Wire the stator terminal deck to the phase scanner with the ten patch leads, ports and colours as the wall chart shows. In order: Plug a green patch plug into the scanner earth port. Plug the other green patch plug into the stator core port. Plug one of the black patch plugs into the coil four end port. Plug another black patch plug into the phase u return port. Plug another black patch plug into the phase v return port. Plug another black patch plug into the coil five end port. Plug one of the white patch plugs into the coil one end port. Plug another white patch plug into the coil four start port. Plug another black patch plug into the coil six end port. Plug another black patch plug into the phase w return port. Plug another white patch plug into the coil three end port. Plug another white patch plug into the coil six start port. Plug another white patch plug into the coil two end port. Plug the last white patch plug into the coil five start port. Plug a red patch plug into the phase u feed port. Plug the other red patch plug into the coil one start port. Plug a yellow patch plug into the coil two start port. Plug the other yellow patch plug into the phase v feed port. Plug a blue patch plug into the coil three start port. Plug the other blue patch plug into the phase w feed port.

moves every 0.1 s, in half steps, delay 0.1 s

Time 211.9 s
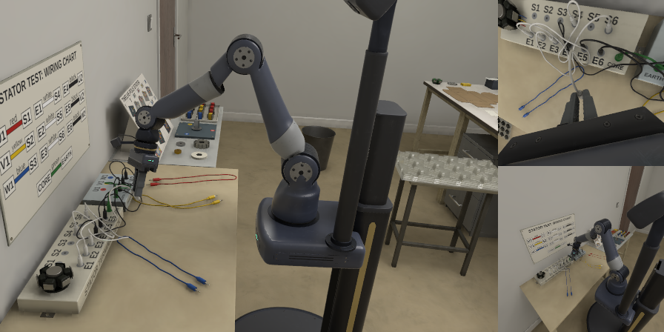C525 R424666542486594469444519581010e499558557

R390498471489518552500
R398520467496518542500
R412540467502514528500
R432554471504510516500
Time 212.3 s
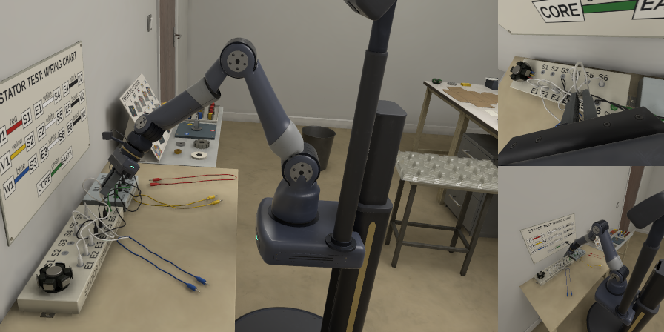C525 R400662536447576462449507586010e493562556

R458556480
R480552488
R494536492500500500500
R500524496
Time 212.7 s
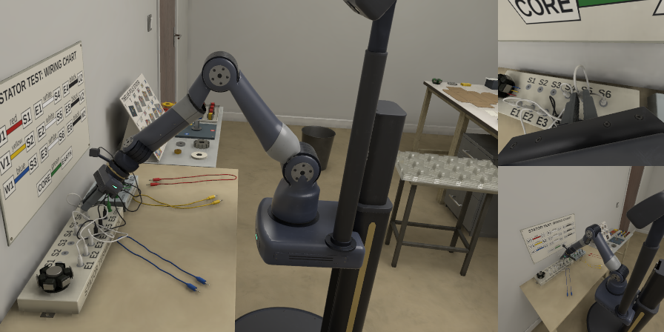C525 R387673532437570467454500589010e482572553

R500512498
R500504500
hold
R502500500
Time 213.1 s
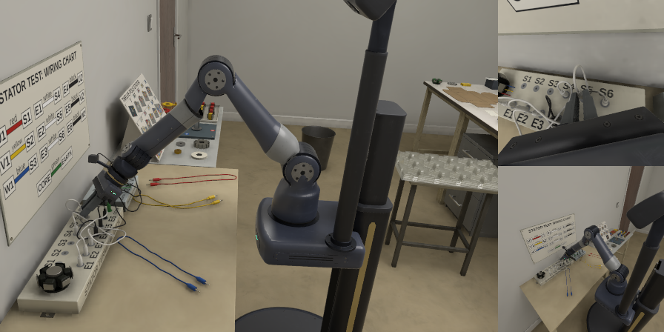C525 R386678531437571468454500589010e480574552

hold
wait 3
R500504500
R500508498
R500510500
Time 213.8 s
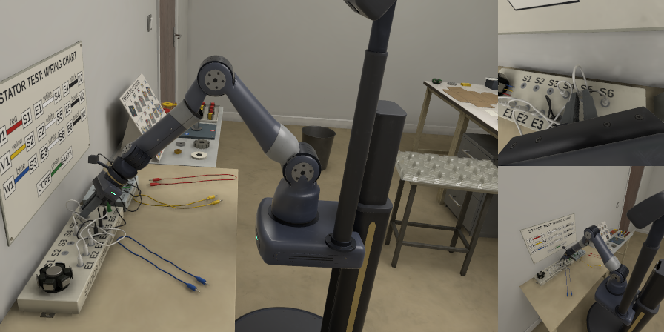C525 R386679531437571468454500589010e479574552

R500510500
R500510500
R502508500
R502508500
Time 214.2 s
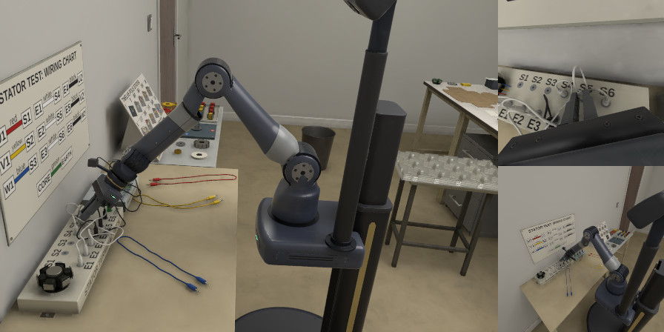C525 R386681530437571468454500589010e478575552

hold
hold
hold
R502512500
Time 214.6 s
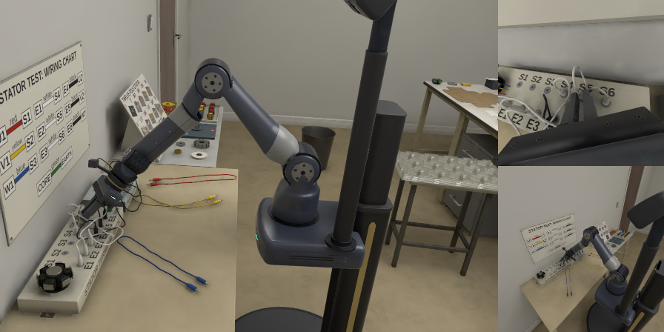C525 R386682530437570467454500589010e478576552

R502520500
R502524500
R502526500
R502526500
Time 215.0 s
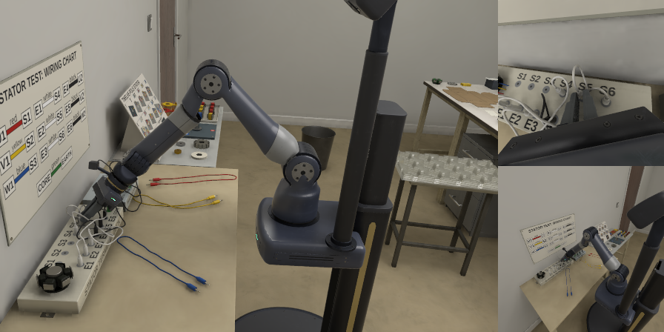C525 R386683531437570467454500589010e477577552

hold
hold
R502508500
R502498500
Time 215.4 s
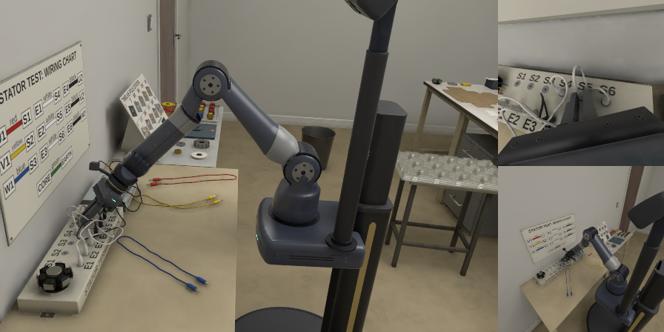C525 R386684531436569467454500589010e476577552

R502496500
hold
hold
hold
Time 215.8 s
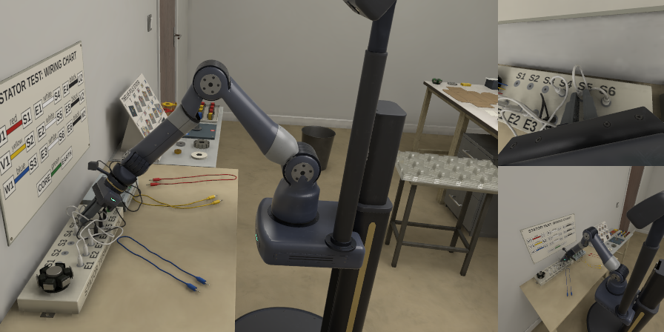C525 R386684531437571467454500589010e477577552

hold
hold
R504496498
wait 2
R504490500
R504484500
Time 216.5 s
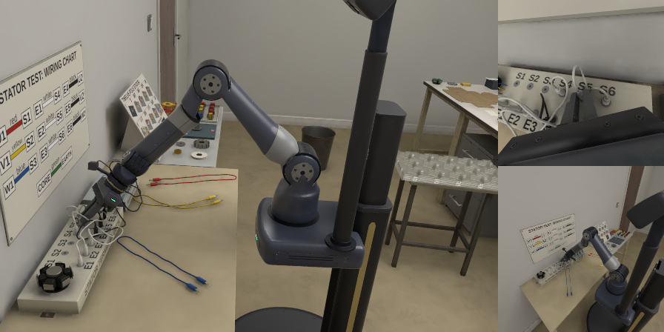C525 R386684530437571468454500589010e477577552

R504474500
R504474500
R512482510
R516494520
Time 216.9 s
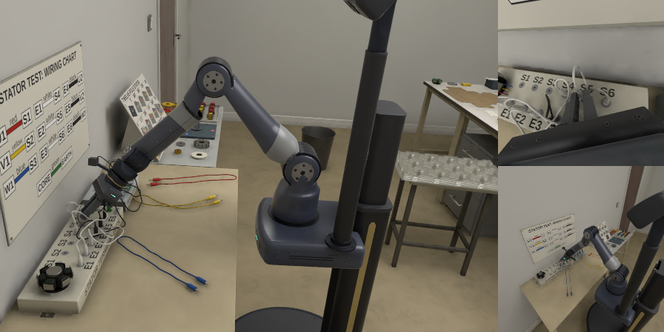C525 R386680530437571468454500589010e479574552

R520500524
R520502524
R514504514
R504504504
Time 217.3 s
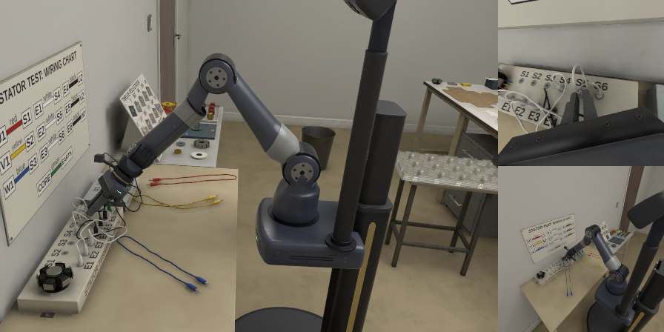C525 R390679534437571467454500589010e481572554

R492502490
R484500480
R478500472
R480498474
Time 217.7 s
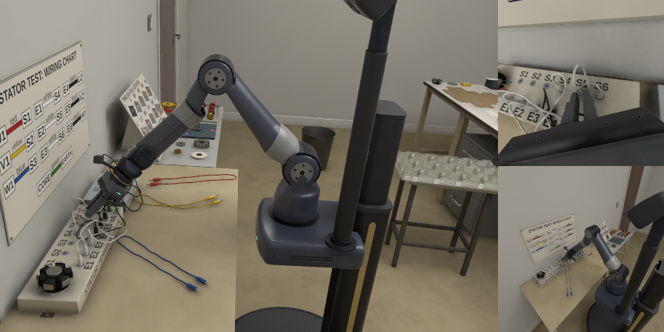C525 R389680533437571467454500589010e480574553

hold
R500494500
R504494504
hold
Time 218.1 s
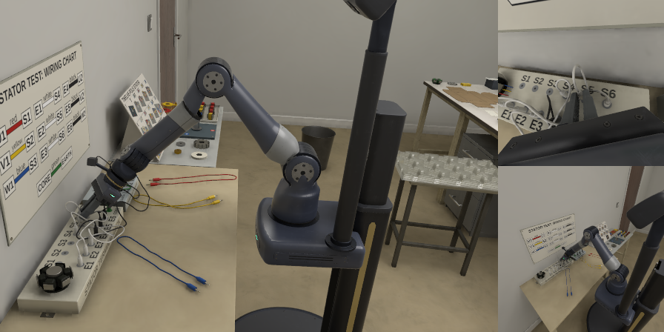C525 R386680530437571468454500589010e479575552

hold
R502498502
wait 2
R504488502
R504474502
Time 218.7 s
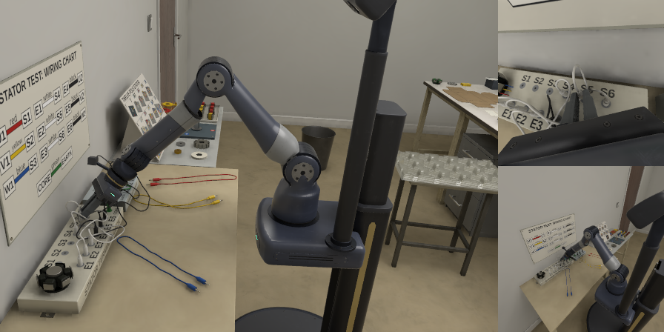C525 R386679530437571467454500589010e479574552

R504464502
R504460502
R500462500
R492468498
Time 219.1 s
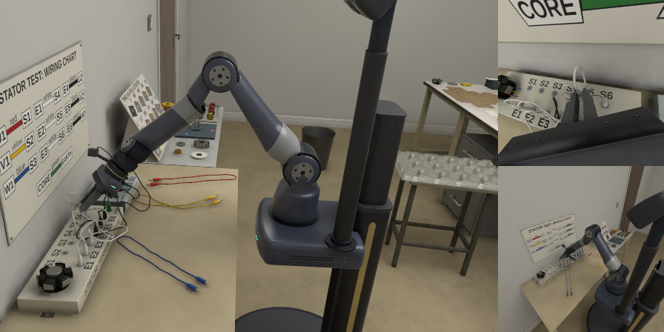C525 R387672531437570468454500589010e483571552

R488480494
R486490494
R490496496
R494498498
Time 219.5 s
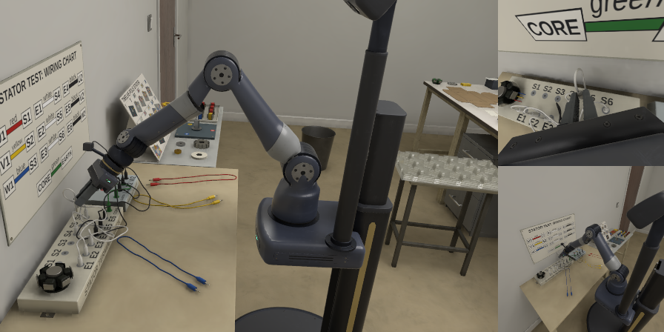C525 R384668529437571467454500589010e484570552

hold
hold
hold
R496516502
R492532504
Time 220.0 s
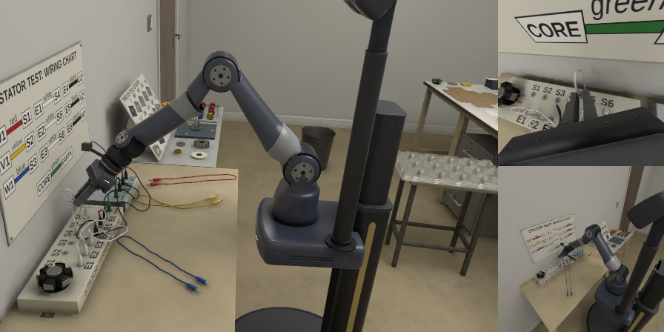C525 R383669529437570467454500589010e483570551

R494542504
R500540502
R504530502
R510520502
